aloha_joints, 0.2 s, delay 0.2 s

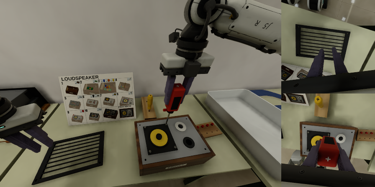R joints 113 46 -85 111 -67 103 73, 383 -188 1063, 0 1 -100, -9 -100 -1, 42. L joints 115 70 -107 124 -79 91 -108, 360 299 950, 0 0 -100, -33 95 0, 24. Torso joints 328. Base. Camera 154 -17 1308, 76 -15 -64, -19 -98 0
[2.013, 1.224, -1.866, 2.170, -1.381, 1.590, -1.884, 0.19, 1.975, 0.811, -1.489, 1.941, -1.161, 1.802, 1.280, 0.33, 0.328, 0.000, 0.000, 0.000]

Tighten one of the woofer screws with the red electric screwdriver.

[2.012, 1.225, -1.867, 2.170, -1.381, 1.590, -1.885, 0.19, 1.968, 0.816, -1.492, 1.948, -1.168, 1.796, 1.281, 0.25, 0.328, 0.000, 0.000, 0.000]
